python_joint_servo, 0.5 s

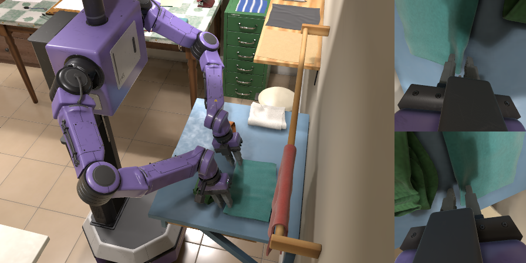R joints 57 54 91 104 -117 -70 -7, 513 -224 805, 37 0 -93, 93 0 37, 22. L joints 61 11 87 81 -114 -86 15, 514 -33 804, 37 -1 -93, -93 0 -37, 22. Torso joints 811. Base. Camera 648 -963 1865, -21 69 -70, 97 26 -3
right.servo_j([0.999, 0.938, 1.590, 1.816, -2.043, -1.219, -0.129])
right.gripper.move(0.022)
left.servo_j([1.065, 0.189, 1.510, 1.411, -1.990, -1.495, 0.257])
left.gripper.move(0.022)
torso.move(0.811)
base.move(0.000, 0.000, 0.000)

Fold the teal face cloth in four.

right.servo_j([1.023, 0.945, 1.581, 1.828, -1.933, -1.272, -0.150])
left.servo_j([1.073, 0.194, 1.521, 1.426, -1.893, -1.534, 0.246])
